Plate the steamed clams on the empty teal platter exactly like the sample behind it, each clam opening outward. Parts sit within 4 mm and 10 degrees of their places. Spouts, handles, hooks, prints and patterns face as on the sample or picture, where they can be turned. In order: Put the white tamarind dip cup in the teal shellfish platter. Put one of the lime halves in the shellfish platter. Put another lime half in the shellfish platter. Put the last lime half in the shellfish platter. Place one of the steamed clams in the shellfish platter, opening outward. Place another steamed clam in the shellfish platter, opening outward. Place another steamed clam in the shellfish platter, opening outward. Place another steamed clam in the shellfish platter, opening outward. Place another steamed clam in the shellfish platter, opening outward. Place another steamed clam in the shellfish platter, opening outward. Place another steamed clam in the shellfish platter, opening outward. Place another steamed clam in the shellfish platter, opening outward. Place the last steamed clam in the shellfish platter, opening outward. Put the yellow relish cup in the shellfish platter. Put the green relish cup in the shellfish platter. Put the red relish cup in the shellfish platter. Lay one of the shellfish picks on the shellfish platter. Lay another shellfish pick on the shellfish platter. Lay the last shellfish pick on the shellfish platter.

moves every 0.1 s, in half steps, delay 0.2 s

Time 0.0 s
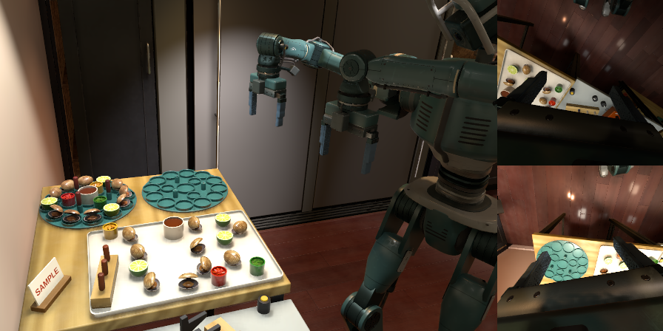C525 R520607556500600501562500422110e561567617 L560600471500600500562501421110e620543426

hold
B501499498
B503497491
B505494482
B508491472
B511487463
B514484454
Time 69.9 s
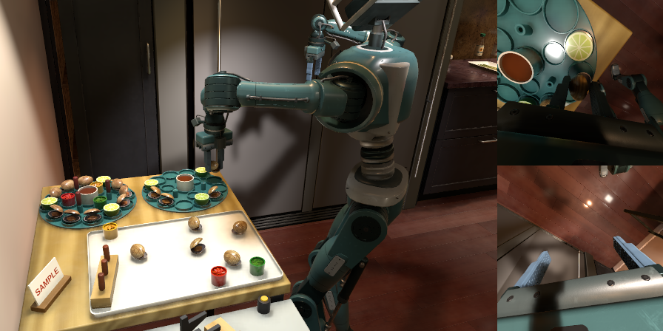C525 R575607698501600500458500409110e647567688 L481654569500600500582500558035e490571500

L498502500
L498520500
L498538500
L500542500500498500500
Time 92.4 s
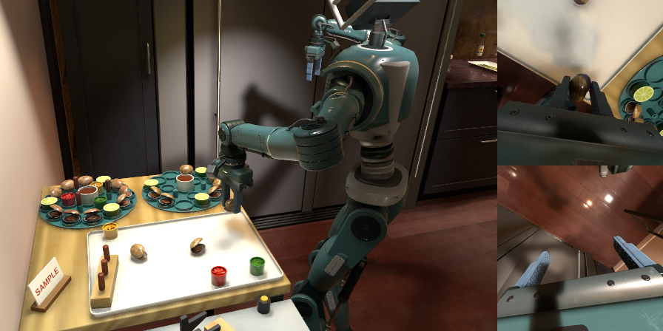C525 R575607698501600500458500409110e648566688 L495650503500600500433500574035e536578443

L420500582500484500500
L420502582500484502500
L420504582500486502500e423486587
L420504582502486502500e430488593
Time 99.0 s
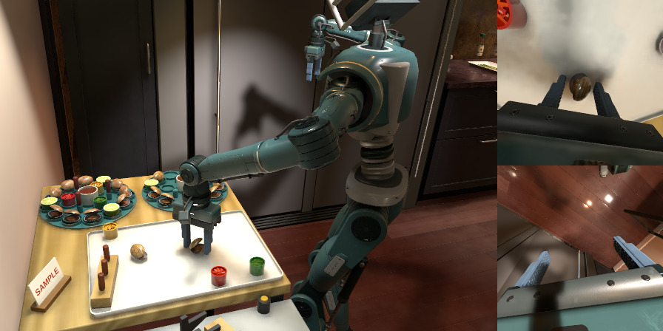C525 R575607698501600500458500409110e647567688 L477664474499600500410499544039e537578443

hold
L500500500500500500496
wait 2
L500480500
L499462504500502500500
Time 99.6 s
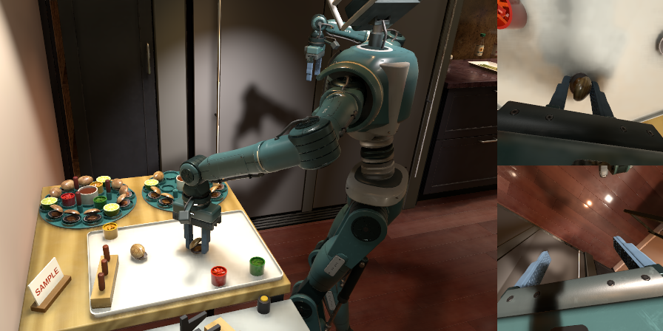C525 R575607698501600500458500409110e647567688 L477664474500600500410500544035e537578443

L496448518500514500500
L490444533500528500500
L485452550500534500500
L482466562500536498500
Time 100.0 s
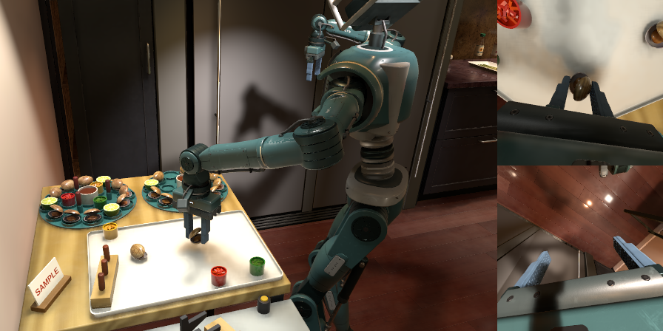C525 R575607698501600500458500409110e647567688 L476656476499600500413499550035e539578442

L480478569500538498500
L480486571500538500500
L480494571500538500500
Re500500498 L480498571500536500500e443486534
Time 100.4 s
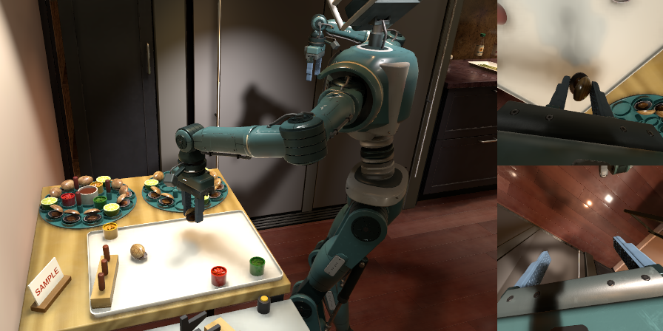C525 R575607698501600500458500409110e647567688 L472649489500600500430500571035e532577445

L480500571502536500500
L477498573502536500500
L480504571500538500500
L477504573500538500500
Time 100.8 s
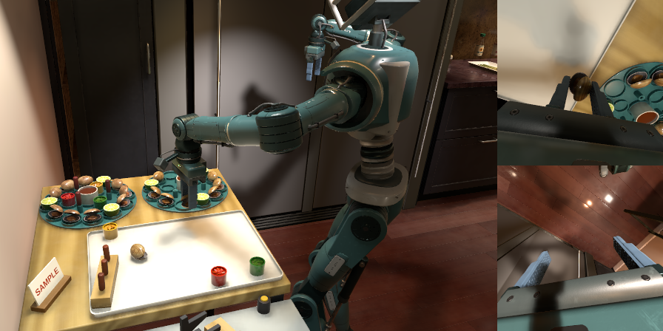C525 R575607698501600500458500409110e647567688 L468649504500600500451500587035e521575452

L479504573500536500500
L482504570500536500500
L483508558502532500500
L486512544502524500500
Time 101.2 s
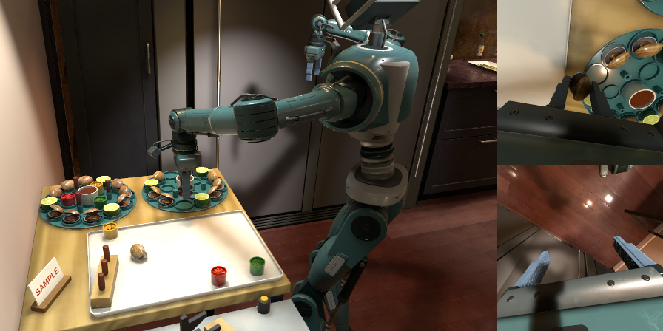C525 R575607698501600500458500409110e647567688 L463650521500600500480500598035e507573465

L492510525500512500500
L498502508500504500500
L500498500
hold
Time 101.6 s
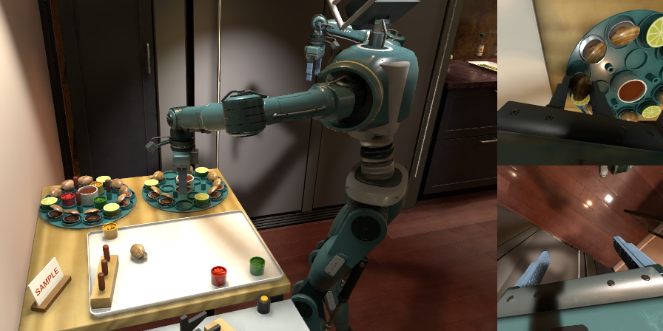C525 R575607698501600500458500409110e647567688 L461651528500600500491500600035e503574470

L500502500
L500514498
L500528498
L500542498e492508508
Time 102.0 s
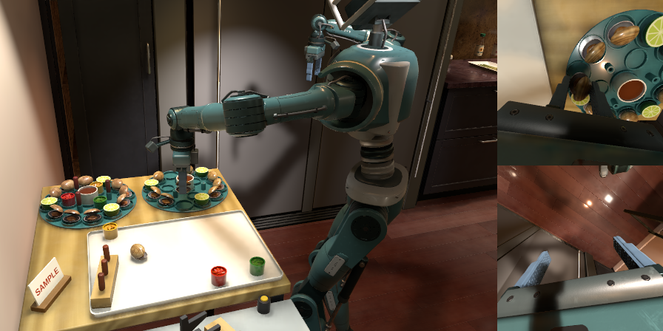C525 R575607698501600500458500409110e647567688 L461652528500600500491500600035e503574469

L500548498e491508512
L500538500
L500526500500500500511
L500512500
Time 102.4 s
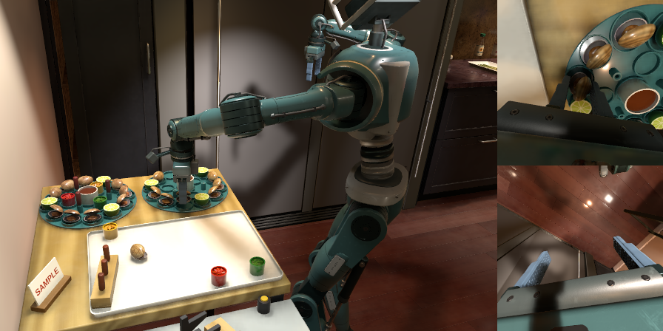C525 R575607698501600500458500409110e647567688 L461660527500600500491500600035e502575471

hold
L500500500
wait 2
L500478500
L500454500
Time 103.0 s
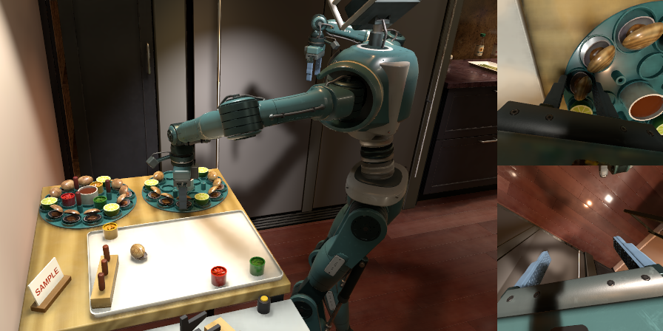C525 R575607698501600500458500409110e647567688 L461663527500600500491500600046e501576472

L499424496500502502500
L496410483500508500504
L483430449500520500500
L474466414500532498500
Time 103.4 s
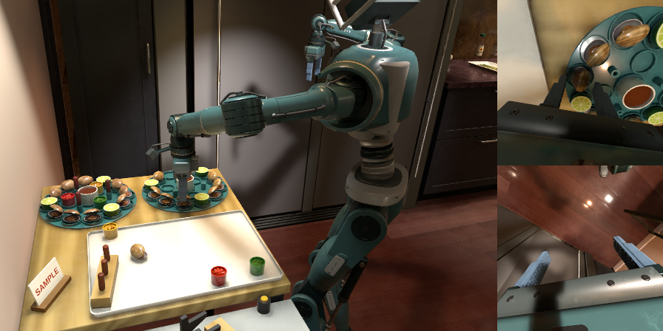C525 R575607698501600500458500409110e647567688 L461654527500600500492500600046e503574470

L467492394498536498500
L465502392500538500500
L465504392500538500500
L465504392500538500500
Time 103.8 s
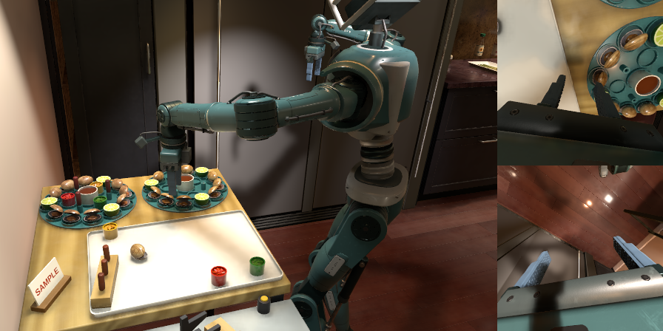C525 R575607698501600500458500409110e647567688 L455644509500600500514500599050e511573460

L465506392500540500500
L467508392500540500500e512500491
L467510392498540502500e507500497
L468516398498538502500e497504503
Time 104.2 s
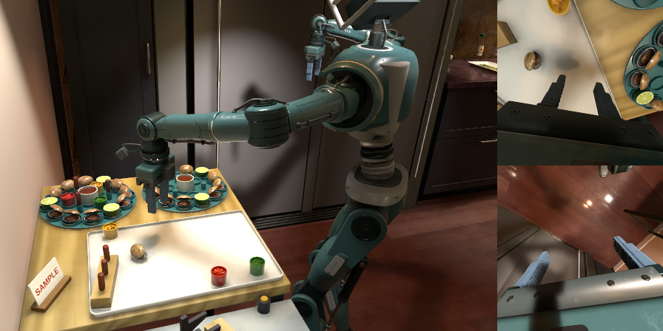C525 R575607698501600500458500409110e648566688 L448645486500600501541499591050e516574456

L475526422500530500500e492508508
L484530453500522500500e487506511
L492522480
L497508493500504502500
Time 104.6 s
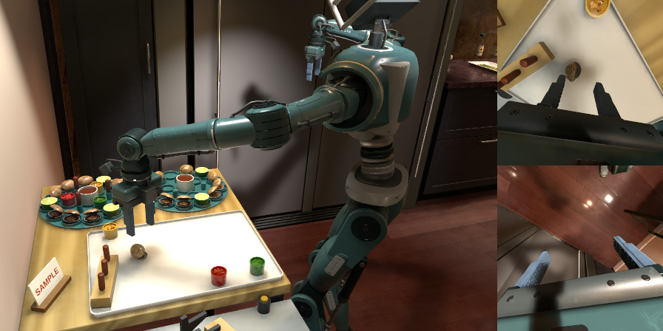C525 R575607698501600500458500409110e647567688 L443649468500600500560500580050e515575457

hold
hold
L499512504
L499528504498496500500
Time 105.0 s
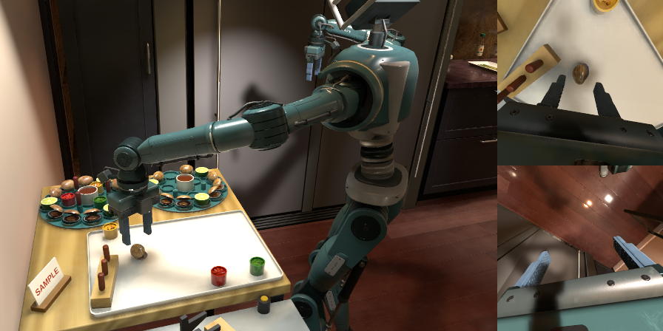C525 R575607698501600500458500409110e647567688 L442651465499600500564500576050e514575457

L500546502
L500556500500496500500
L502548500
L500534500500498500500
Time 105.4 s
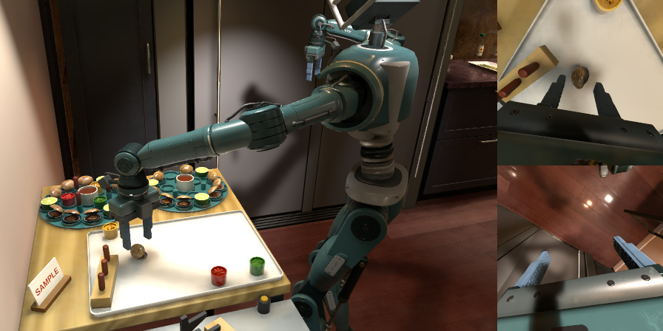C525 R575607698501600500458500409110e647567688 L442658466500600499563501578050e512578459

L500516500
hold
hold
L500500500500500500482
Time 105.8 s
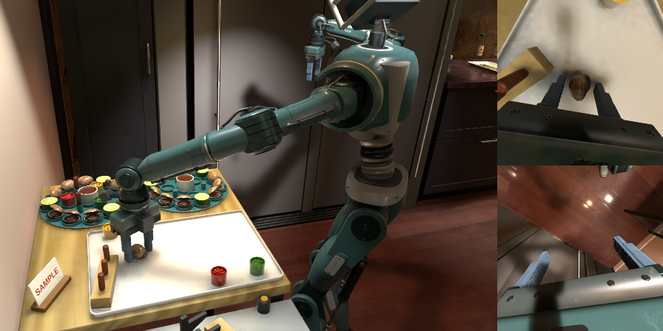C525 R575607698501600500458500409110e647567688 L442664466500600500562500579050e510579461

hold
hold
hold
hold
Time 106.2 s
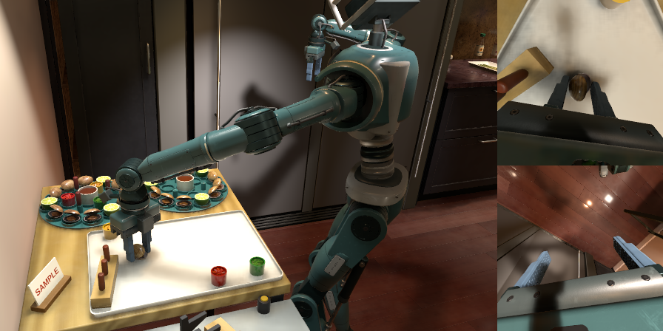C525 R575607698501600500458500409110e647567688 L442664466500600500562500579036e510579461

hold
L500500500500500500496
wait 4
L500480502
L501458506500498500500
L501438533500486500500
L502434562500472500500
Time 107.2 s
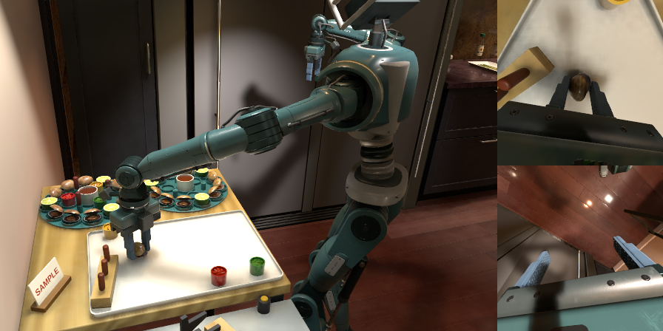C525 R575607698501600500458500409110e647567688 L442662466500600500562501579035e511579460

L500448588500466500500
L501468603500464500500
Re500502500 L503486613500462500500e473486529
L503494613500462500500
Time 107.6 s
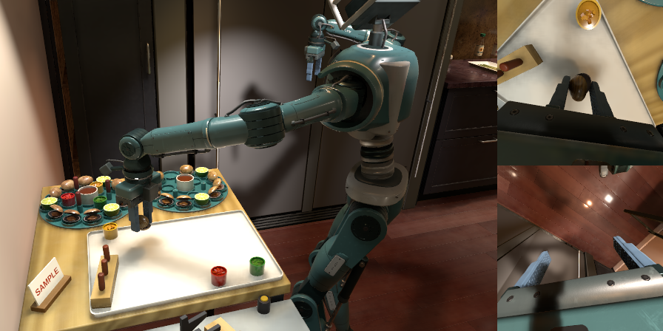C525 R575607698501600500458500409110e647567688 L442649483499600500543501591035e511575460

L503498613500462500500
L503500613500462500500
L503502613502462500500
L503502613502464500500
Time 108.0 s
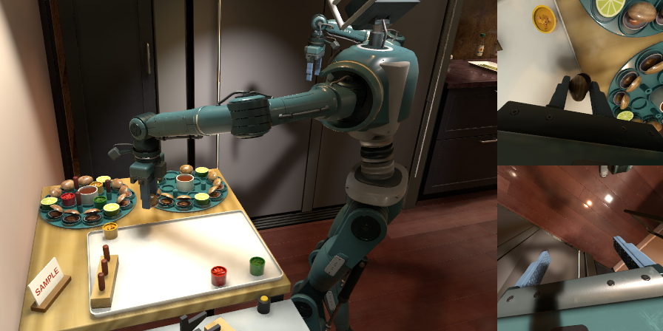C525 R575607698501600500458500409110e647567688 L443649504500600499520501598035e506573466

L503502613500464500500e462490567
L502500615500462500500
L501500613500462500500
L501502613500462500500
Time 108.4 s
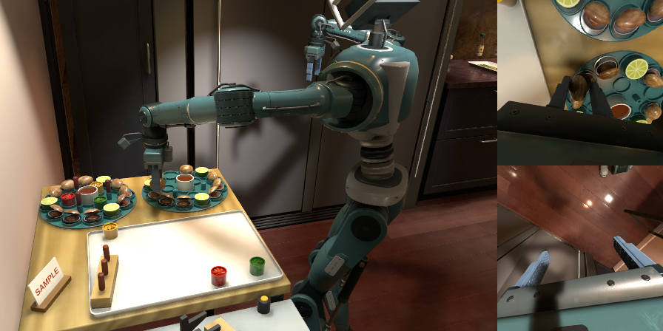C525 R575607698501600500458501409110e647567688 L443649528500600499493501600035e498572478

L503502613502464502500
L503500613502464502500
L503502613500462502500
L502506609500464500500
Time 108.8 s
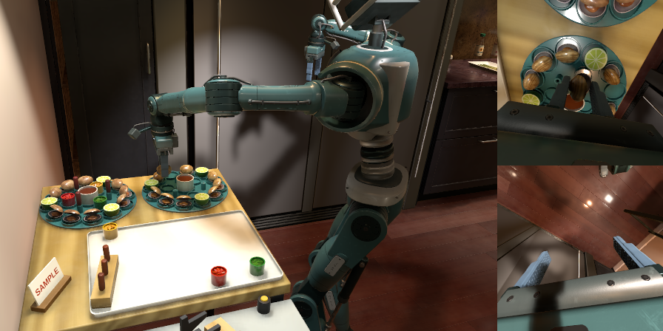C525 R575607698501600500458500409110e647567688 L444649552500600500467500594035e491572495

L502510589500472500500
L501512560502480500500
L502508529502488502500
hold
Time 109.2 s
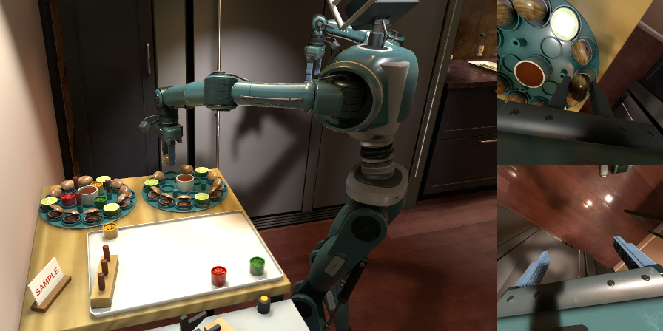C525 R575607698501600500458500409110e647567688 L444651573501600499446501584035e488575515

L500500500500500500500
hold
L500500500
L498502500
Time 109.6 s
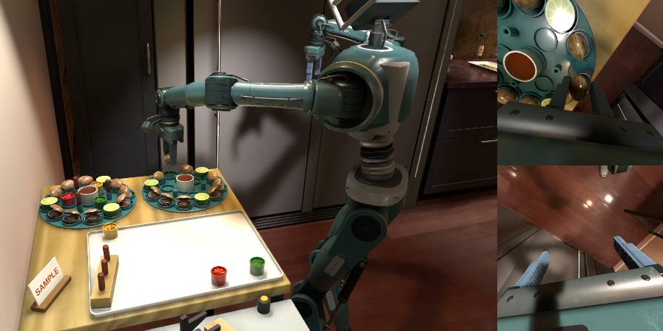C525 R575607698501600500458500409110e647567688 L444652575500600500443500582035e488576518

L498512500
L498526500
L500542500
L500548500
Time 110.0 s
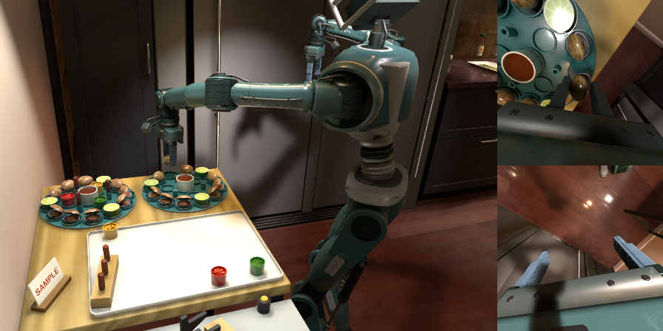C525 R575607698501600500458500409110e647567688 L444653575500600500443500582035e488576518

L500540500
L500526500500498500511
L500514498
hold
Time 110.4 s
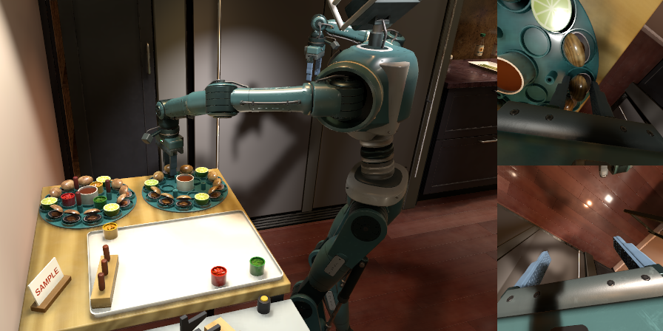C525 R575607698501600500458500409110e647567688 L444662575500600500443500582035e489581520

hold
hold
hold
L500480500
L500454500
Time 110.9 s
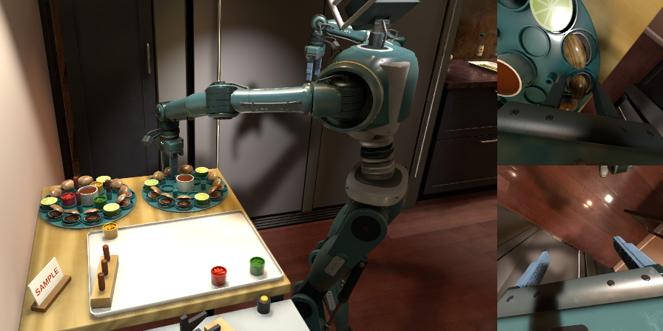C525 R575607698501600500458500409110e647567688 L444663575500600500442500582046e489582520

L498422498
L497410485500500500505
L489428450e501452449
Re498496500 L481462414500498500500
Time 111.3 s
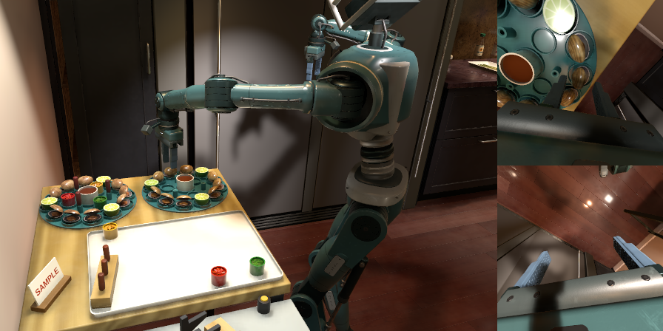C525 R575607698501600500458500409110e647567688 L444651574500600500442500582046e488577518

L475490392
L474500387500498498500
L474504387
L476504390500496500500
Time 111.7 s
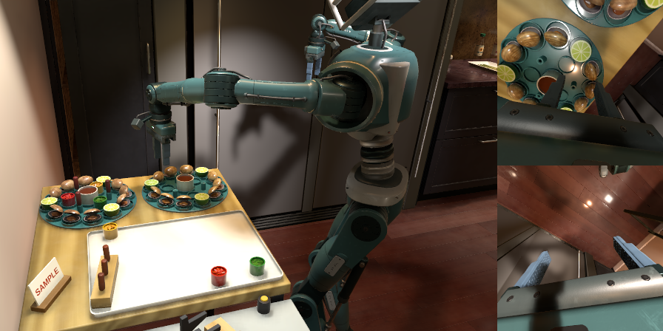C525 R575607698501600500458500409110e647567688 L440644556500600500442500581051e489570505

L476504390
L474504387
L474504387498498500500
L476506390
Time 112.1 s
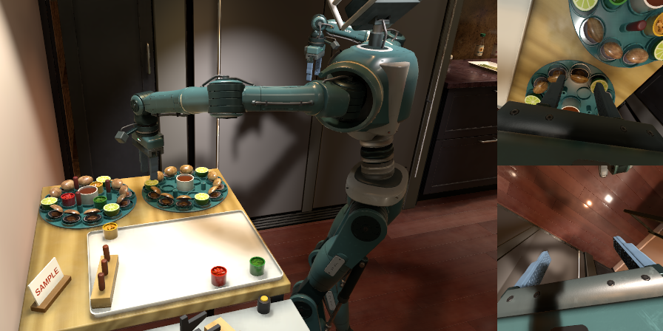C525 R575607698501600500458500409110e647567688 L434645530500600501440499580051e493572487

L476510390500498500500
L476518396500498500500
L483526420
L489530450500498500500
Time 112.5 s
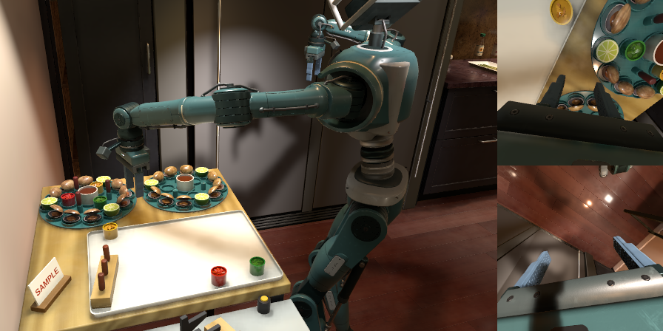C525 R575607698501600500458500409110e647567688 L429646509500600500439500579051e496573481

L495520478
L497508495
hold
hold
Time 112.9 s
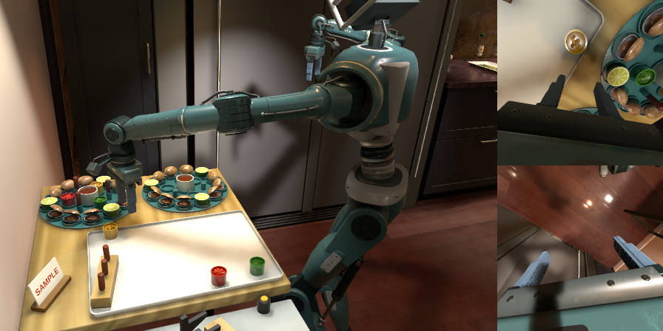C525 R575607698501600500458500409110e647567688 L427651500500600501438500578051e497577479

hold
B500505500
B501513500
B502521500
L499504496500500500500 B502527500
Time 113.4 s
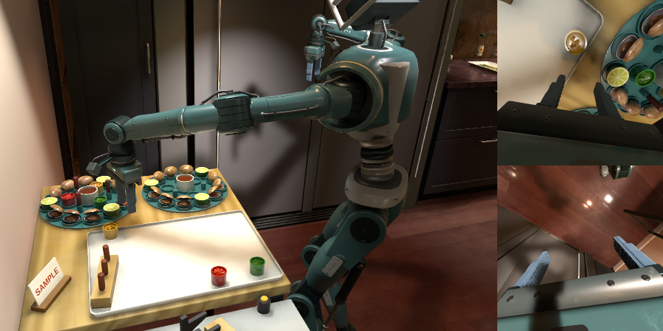C525 R574607697501600500458500409110e647567688 L427651499500600500438500578051e497577479

B502529500
B502527500
B501520500
B501512500
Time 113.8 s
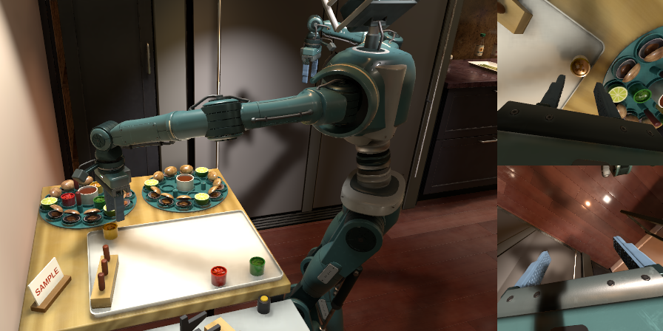C525 R568607686501600500458501409110e641567676 L421652488500600500438500579051e490577467

hold
hold
hold
hold
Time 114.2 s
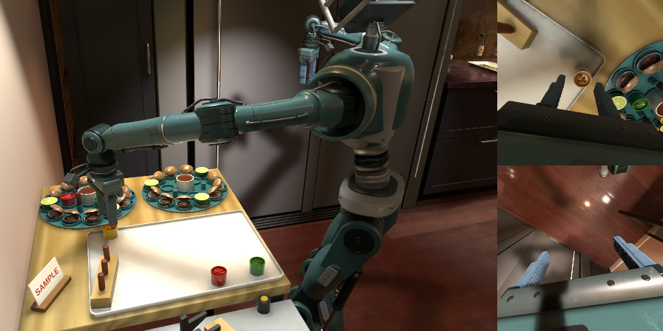C525 R566607683501600500458501409110e639567673 L419652485500600500438500578051e489577464

L500500500
hold
hold
L499510504500506500500
L498524508500512500500
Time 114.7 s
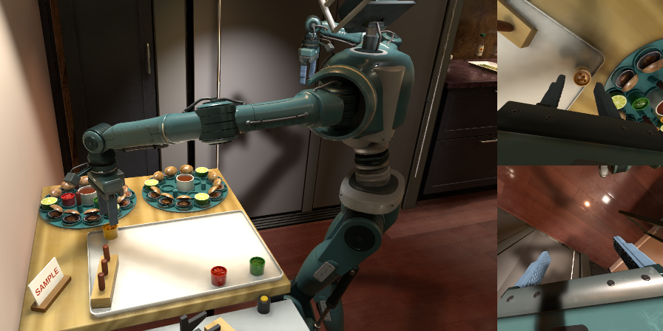C525 R567607683501600500458500409110e639567674 L419651486500600500438500579051e489577465

L498538508500516500500
L499544504500516500500
L500542500500510500500
L500532500
